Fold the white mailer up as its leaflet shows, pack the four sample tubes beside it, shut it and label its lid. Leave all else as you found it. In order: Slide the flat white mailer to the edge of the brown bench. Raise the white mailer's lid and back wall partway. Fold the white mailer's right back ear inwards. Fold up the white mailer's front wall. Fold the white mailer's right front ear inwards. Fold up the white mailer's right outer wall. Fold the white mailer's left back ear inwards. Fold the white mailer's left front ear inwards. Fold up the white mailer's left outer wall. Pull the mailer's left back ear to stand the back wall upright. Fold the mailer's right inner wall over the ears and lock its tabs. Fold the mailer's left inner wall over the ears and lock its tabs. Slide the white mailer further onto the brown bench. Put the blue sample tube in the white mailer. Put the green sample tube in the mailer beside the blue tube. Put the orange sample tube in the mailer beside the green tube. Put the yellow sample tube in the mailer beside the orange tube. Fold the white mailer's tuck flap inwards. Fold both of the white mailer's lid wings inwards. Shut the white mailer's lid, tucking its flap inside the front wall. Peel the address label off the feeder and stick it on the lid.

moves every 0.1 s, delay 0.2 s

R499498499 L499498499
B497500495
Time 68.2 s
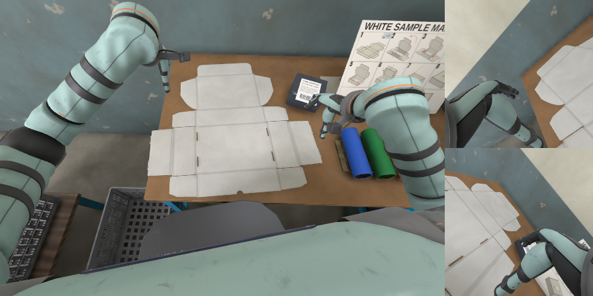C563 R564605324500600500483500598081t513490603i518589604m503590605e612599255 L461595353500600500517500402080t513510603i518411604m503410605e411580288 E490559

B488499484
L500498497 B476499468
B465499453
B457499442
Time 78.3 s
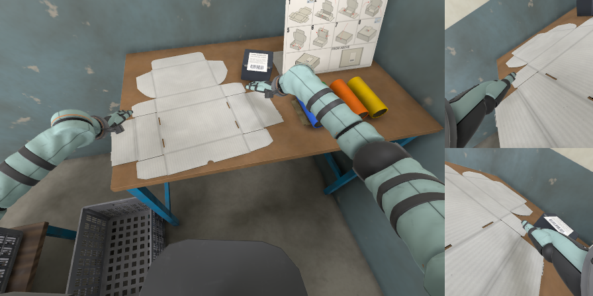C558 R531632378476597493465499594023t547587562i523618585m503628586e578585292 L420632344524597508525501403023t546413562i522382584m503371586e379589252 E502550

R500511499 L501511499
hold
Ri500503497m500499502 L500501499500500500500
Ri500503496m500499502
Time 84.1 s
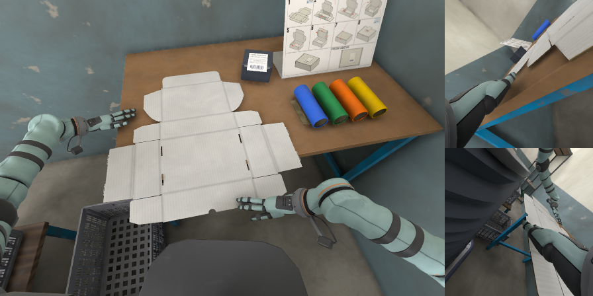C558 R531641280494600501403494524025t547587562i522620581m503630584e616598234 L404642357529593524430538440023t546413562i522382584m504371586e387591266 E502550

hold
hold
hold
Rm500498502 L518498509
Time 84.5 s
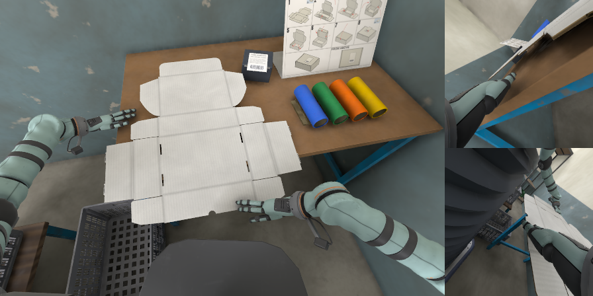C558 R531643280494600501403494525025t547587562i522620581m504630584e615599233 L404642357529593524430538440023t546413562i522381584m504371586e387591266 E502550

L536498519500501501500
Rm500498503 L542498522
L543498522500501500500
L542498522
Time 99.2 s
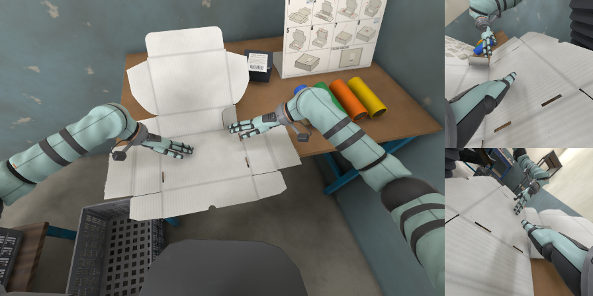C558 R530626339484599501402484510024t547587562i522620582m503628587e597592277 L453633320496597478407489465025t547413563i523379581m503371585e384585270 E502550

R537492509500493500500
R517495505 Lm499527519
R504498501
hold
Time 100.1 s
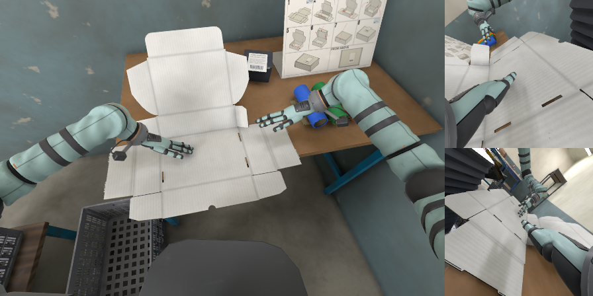C558 R548621343483598500402483498025t547587562i522620582m503629585e601587278 L453633320496597478407488465025t547413563i523379581m504371585e384585269 E502550

hold
hold
R517506493500500503500
R534514486499501506500 Lm498528521
R541517483499501507500
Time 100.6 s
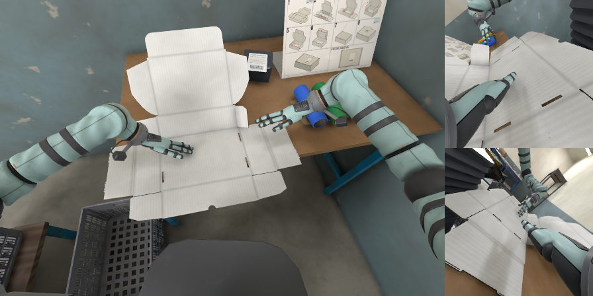C558 R548622342482598500402482497025t547587562i522620582m503629585e603587276 L453633320496597478407488465025t547413563i523379581m504371585e384585269 E502550

R539516481500501507500
R527516472500501507500 Lm499527521
R514516462500502508500
R509516458500503508500
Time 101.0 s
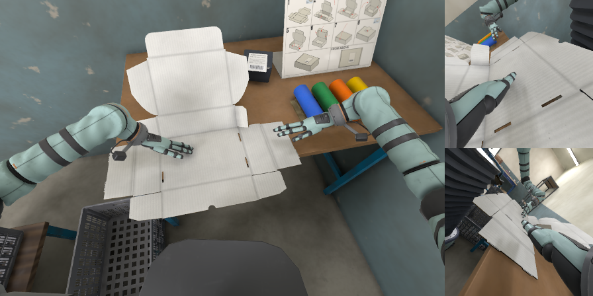C558 R565630332470595500405470500025t547587562i522620582m503629585e609591264 L453633320496597478407489465025t547413563i523379581m503371586e384585269 E502550

R508516457500503508500 Lm498526520
R509516458500502508500
R508516459499502509500
R502521462499501510500 Lm499526520
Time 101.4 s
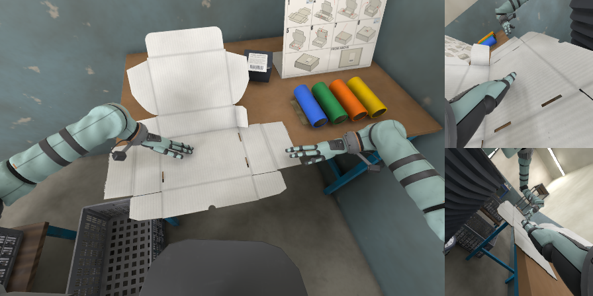C558 R569637316460592502408460503025t547587562i522620582m503629585e614597244 L453633320496597478407489465025t547413563i523379581m504371586e384585270 E502550

R495527466500499511500
R491531469500498512500
R487530471500497512500 Lm499525519
R473519479500498507500
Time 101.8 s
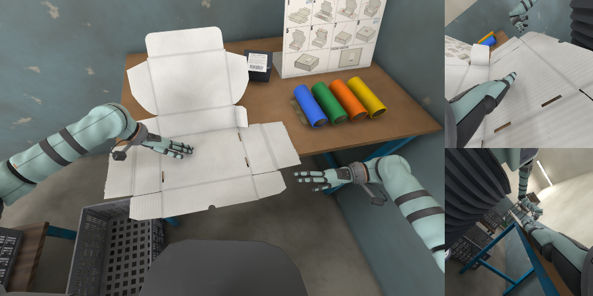C558 R568647300446584502416446504025t547587562i522620582m503629585e611604231 L453633320496597478407489465025t547413563i523379581m503371586e384585270 E502550

R457506486
R450499490 Lm499526519
R449498491
R449498490
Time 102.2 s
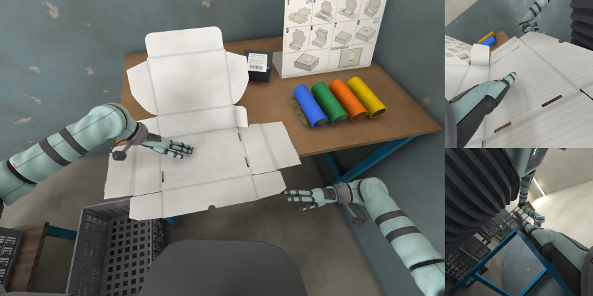C558 R554654291438579501421438502025t547587562i522620582m503629585e603610225 L453633320496597478407489465025t547413563i523379581m504371586e384585270 E502550

R452498491e477514491
R464494494
R479490496
R491486496500501499500
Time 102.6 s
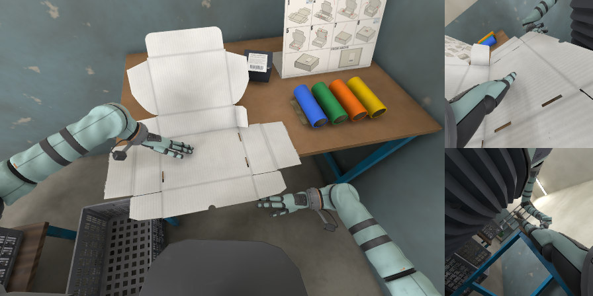C558 R533654288439579501421439502025t547587562i522620582m503629585e595615222 L453633321497597478407489465025t547413563i523379581m504371585e384585270 E502550

R498482496500503498500
R501473498500505496500
R501466504500505494500 Lm498526519
R500462518500501492500m501503497
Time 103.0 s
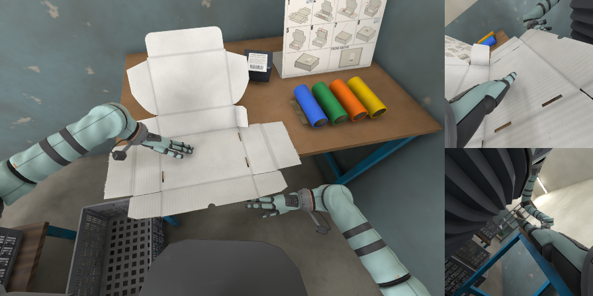C558 R530646286442582504419442506024t547587562i522620582m503627588e597614218 L453633320497597478407489465025t547413563i523379581m504371586e384585270 E502550

R499462532499497490500m501504496
R498469542499494489500
R496479548500493488500m497503497e502486568
R495494550500493487500m497503496e491488563
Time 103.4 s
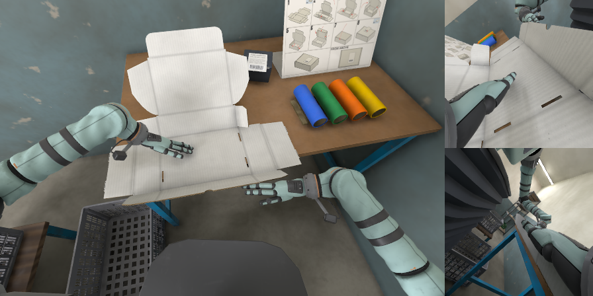C558 R530631298455590501411455503024t547587562i522620582m508627588e605608237 L453633321496597478407488465025t547413563i523379581m503372586e384585270 E502550

R495506546500495488500m494504496
R496508530500498492500m493504495
R498506513m491502497
R499505505500501498500m490501499
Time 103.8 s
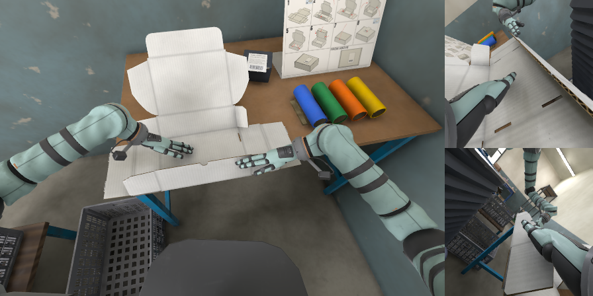C558 R529631315469595499405469495025t547587562i522620582m511630584e600604259 L453633321496597478407489465025t547413563i523379581m504372586e384585270 E502550

R500506504m490499501 Lm498525519
R500506505m489499501
R499504502m488498503
R502494486498503503500m487496505
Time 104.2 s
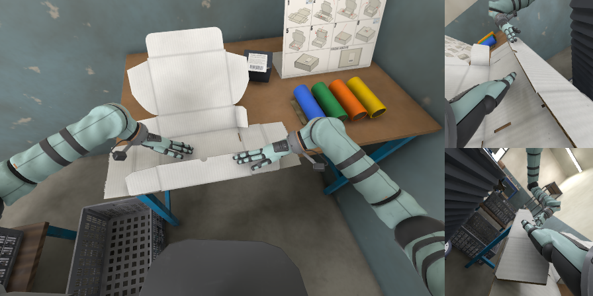C558 R529633318471596499405471494027t547587562i522620582m510634579e599604260 L453633321496597478407488465025t547413563i523379581m503371586e384585270 E502550

R506485469498506508500m486495506
R509490456499507511500m490496504
R512502451499507512500m494495504
R516517453499508512500m494496504e500512429
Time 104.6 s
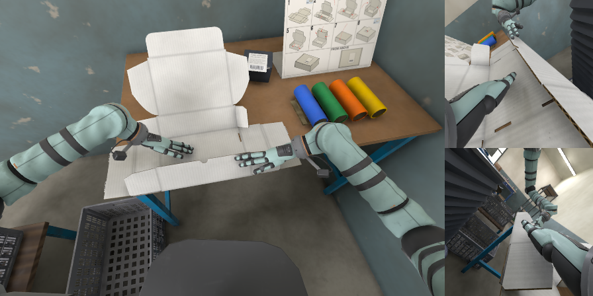C558 R530629308463593500407463498026t547587562i522620582m500631583e605606246 L453633320497597478407489465025t547413563i523379581m504371585e385585270 E502550

R517525461500508511500m501497503
R510518477500505507500m506501500
R503507492
Rm507502499
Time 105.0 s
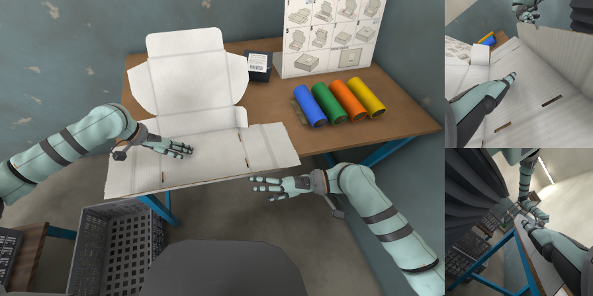C558 R536637290448585506415447508024t547587562i522620582m497627587e604610221 L453633321496597478407488465025t547413563i523379581m504371585e384585270 E502550

hold
R498498500 Lm497525520
R488493503499498498500m501500500
R478486508499497496500
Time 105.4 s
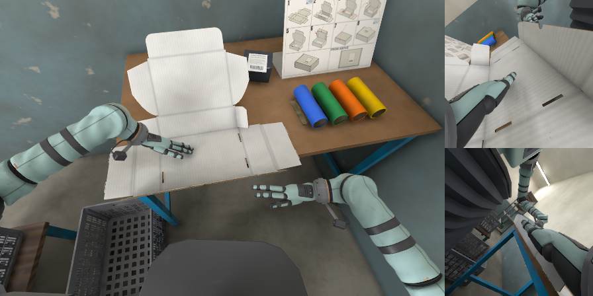C558 R536637290448585505415447509025t547587562i522620582m503629586e604610221 L453633321496597478407489465025t547413563i523379581m505371585e385585270 E502550

R483482518500496494500
R493482528500495493500 Lm496524519
R498486534500495492500
R497492536500495491500
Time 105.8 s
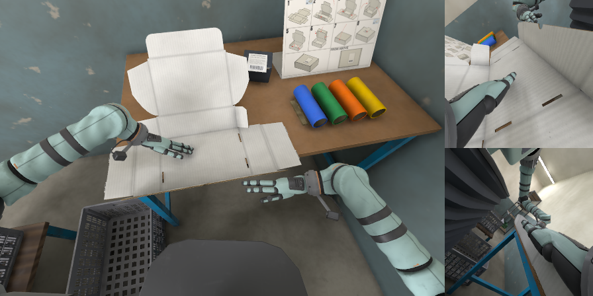C558 R530632296454589502412454504025t547587562i522620582m504629586e605608236 L453633321496597478407489465025t547413563i523379581m505371585e385585270 E502550

R496503540500495489500e490492550
R496511542500496487500m496500500e484493547
R497510528500498491500 Lm496524519
R498505510 Lm496524518
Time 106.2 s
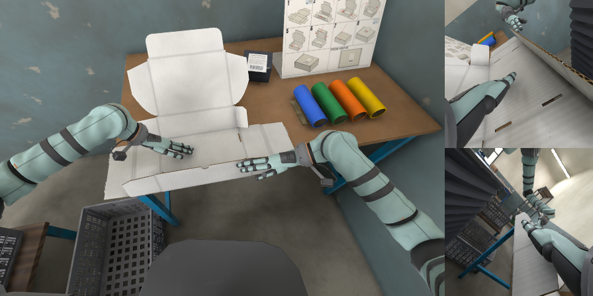C558 R529631312467594499406467496026t547587562i522620582m507631583e601604258 L453633320496597478407489465025t547413563i523379581m504371585e384585270 E502550

R499504502m494497504
R499504502m492496505
R499504503m491496505 Lm497525518
R498505502m490495506
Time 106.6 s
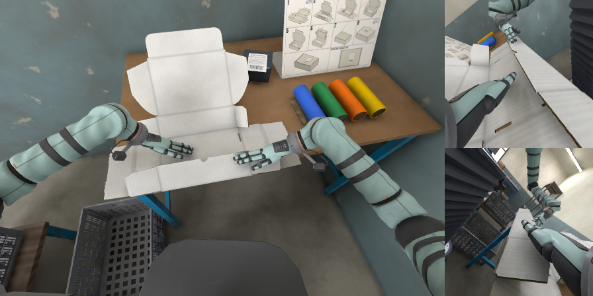C558 R529633317471596499404471494026t547587562i522620582m510632581e599604260 L453633321496597478407488465025t547413563i523379581m503371586e384585270 E502550

R498505502m489495507
R499505503m488493508 Lm497525519
R498505503m487492509 Lm497524519
R498505503m486491511
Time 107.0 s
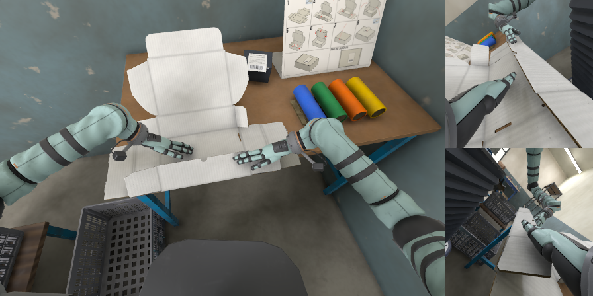C558 R529634318470595499405470494027t547587562i522620582m511634579e599604260 L453633321496597478407488465025t547413563i523379581m503372586e384585270 E502550

R498506503m485491511 Lm498525519
R499504500m484490512 Lm498525519
R502493485498504501500m483489513
R505482468498506506500m483488513
